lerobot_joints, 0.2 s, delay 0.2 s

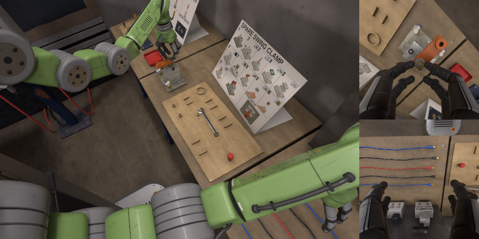R joints 14 10 70 35 115 154 11, 561 -319 270, 0 0 -100, 0 100 0, 126, tips 18 -74 147, 18 74 147, -18 74 147, -18 -74 147. L joints 31 35 16 51 135 127 52, 562 482 143, 0 0 -100, -62 78 0, 18, tips 18 17 146, 18 -17 147, -18 -17 147, -18 17 147. Torso joints 808. Base. Camera 299 -316 817, 15 53 -83, 88 -46 -14
{"right_j1.pos": 14.4, "right_j2.pos": 10.1, "right_j3.pos": 70.4, "right_j4.pos": 34.5, "right_j5.pos": 115.1, "right_j6.pos": 153.7, "right_j7.pos": 10.7, "right_grip.pos": 100, "right_thumb_x.pos": 18.4, "right_thumb_y.pos": -73.8, "right_thumb_z.pos": 146.7, "right_index_x.pos": 18.4, "right_index_y.pos": 73.7, "right_index_z.pos": 146.7, "right_middle_x.pos": -18.4, "right_middle_y.pos": 73.7, "right_middle_z.pos": 146.7, "right_ring_x.pos": -18.4, "right_ring_y.pos": -73.7, "right_ring_z.pos": 146.7, "left_j1.pos": 30.7, "left_j2.pos": 35.1, "left_j3.pos": 15.7, "left_j4.pos": 51.2, "left_j5.pos": 134.7, "left_j6.pos": 127.4, "left_j7.pos": 52.4, "left_grip.pos": 14, "left_thumb_x.pos": 18.4, "left_thumb_y.pos": 17.0, "left_thumb_z.pos": 146.2, "left_index_x.pos": 18.4, "left_index_y.pos": -17.3, "left_index_z.pos": 146.7, "left_middle_x.pos": -18.4, "left_middle_y.pos": -16.9, "left_middle_z.pos": 147.0, "left_ring_x.pos": -18.4, "left_ring_y.pos": 16.7, "left_ring_z.pos": 146.8, "t1.pos": 807.9, "forward.pos": 0.0, "left.pos": 0.0, "turn_left.pos": 0.0}

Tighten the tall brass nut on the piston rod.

{"right_j1.pos": 14.4, "right_j2.pos": 10.1, "right_j3.pos": 70.3, "right_j4.pos": 34.5, "right_j5.pos": 115.1, "right_j6.pos": 153.6, "right_j7.pos": 10.7, "right_grip.pos": 100, "right_thumb_x.pos": 18.4, "right_thumb_y.pos": -73.8, "right_thumb_z.pos": 146.7, "right_index_x.pos": 18.4, "right_index_y.pos": 73.6, "right_index_z.pos": 146.7, "right_middle_x.pos": -18.4, "right_middle_y.pos": 73.6, "right_middle_z.pos": 146.7, "right_ring_x.pos": -18.4, "right_ring_y.pos": -73.6, "right_ring_z.pos": 146.7, "left_j1.pos": 32.1, "left_j2.pos": 34.3, "left_j3.pos": 12.3, "left_j4.pos": 57.7, "left_j5.pos": 132.1, "left_j6.pos": 131.5, "left_j7.pos": 105.3, "left_grip.pos": 14, "left_thumb_x.pos": 18.4, "left_thumb_y.pos": 16.3, "left_thumb_z.pos": 146.2, "left_index_x.pos": 18.4, "left_index_y.pos": -17.5, "left_index_z.pos": 146.6, "left_middle_x.pos": -18.4, "left_middle_y.pos": -16.1, "left_middle_z.pos": 146.2, "left_ring_x.pos": -18.4, "left_ring_y.pos": 16.1, "left_ring_z.pos": 146.0, "t1.pos": 807.9, "forward.pos": -0.1, "left.pos": -0.1, "turn_left.pos": 0.0}
